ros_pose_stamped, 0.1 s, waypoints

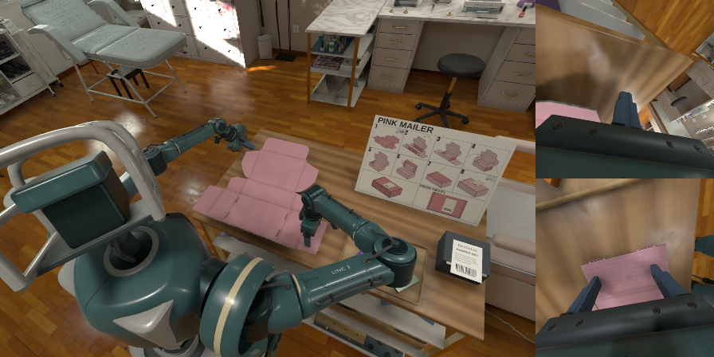R 431 -217 15, 0 0 -100, -100 2 0, 87. L 717 180 60, 45 -37 -81, 89 16 42, 0. Base. Camera -60 -378 897, 56 36 -74, 44 -89 -10
right_pose: {position: {x: 0.4310, y: -0.2168, z: 0.0146}, orientation: {x: 0.702, y: -0.712, z: 0.000, w: 0.000}}
right_gripper: {position: 0.0873}
left_pose: {position: {x: 0.7169, y: 0.1804, z: 0.0597}, orientation: {x: 0.647, y: 0.699, z: 0.019, w: 0.304}}
left_gripper: {position: 0.0000}
base: {forward: 0.0000, left: 0.0000, turn_left: 0.000}

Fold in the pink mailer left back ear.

right_pose: {position: {x: 0.4288, y: -0.2169, z: 0.0012}, orientation: {x: 0.702, y: -0.712, z: -0.009, w: 0.010}}
right_gripper: {position: 0.0879}
left_pose: {position: {x: 0.7157, y: 0.1477, z: 0.0577}, orientation: {x: 0.645, y: 0.701, z: 0.016, w: 0.302}}
base: {forward: -0.0001, left: 0.0002, turn_left: 0.000}
